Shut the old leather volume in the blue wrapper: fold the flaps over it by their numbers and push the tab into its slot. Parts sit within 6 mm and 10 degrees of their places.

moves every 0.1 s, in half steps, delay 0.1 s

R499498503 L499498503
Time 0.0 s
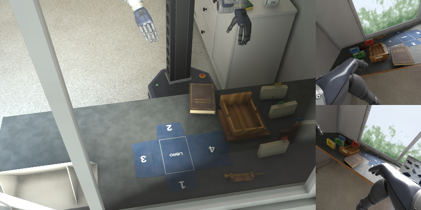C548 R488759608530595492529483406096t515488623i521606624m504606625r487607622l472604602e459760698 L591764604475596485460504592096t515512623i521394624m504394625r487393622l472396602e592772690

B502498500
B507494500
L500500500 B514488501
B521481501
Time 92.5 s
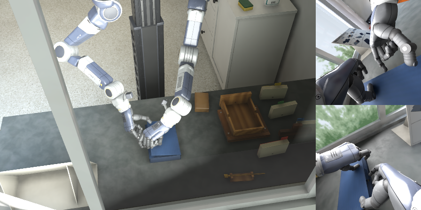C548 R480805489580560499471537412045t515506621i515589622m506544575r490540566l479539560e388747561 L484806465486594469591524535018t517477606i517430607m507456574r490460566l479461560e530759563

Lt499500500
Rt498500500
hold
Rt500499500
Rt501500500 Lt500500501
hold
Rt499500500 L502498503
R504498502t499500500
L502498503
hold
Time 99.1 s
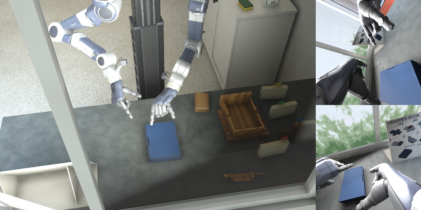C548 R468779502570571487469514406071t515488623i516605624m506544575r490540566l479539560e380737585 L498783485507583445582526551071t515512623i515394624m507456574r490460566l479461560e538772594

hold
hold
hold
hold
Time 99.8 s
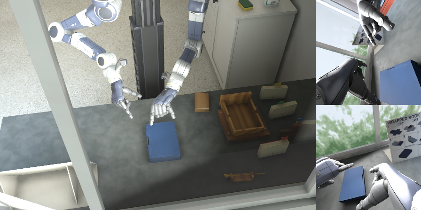C548 R468779502570571487469514406071t515488623i516605624m506544575r490540566l479539560e380737585 L498783485507584445582526551072t515512623i515394624m507456574r490460566l479461560e539772594

hold
hold
hold
hold
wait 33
done
